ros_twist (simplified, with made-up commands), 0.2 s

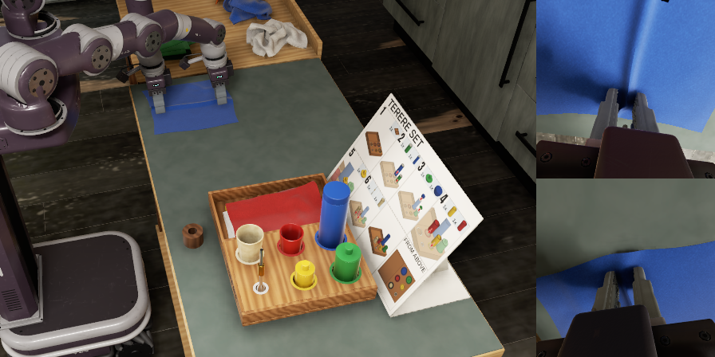R 530 159 14, 10 1 -100, -1 -100 -1, 20. L 349 158 14, 5 0 -100, -1 -100 0, 21. Base. Camera 232 -1383 1158, 20 70 -68, 97 -26 2

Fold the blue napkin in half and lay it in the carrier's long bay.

right_twist: {linear: {x: 0.000, y: 0.002, z: 0.000}, angular: {x: 0.00, y: 0.00, z: 0.00}}
right_gripper: {position: 0.020}
left_twist: {linear: {x: 0.000, y: -0.003, z: 0.000}, angular: {x: 0.00, y: 0.01, z: 0.00}}
left_gripper: {position: 0.020}
cmd_vel: {linear: {x: 0.000, y: 0.000}, angular: {z: 0.00}}
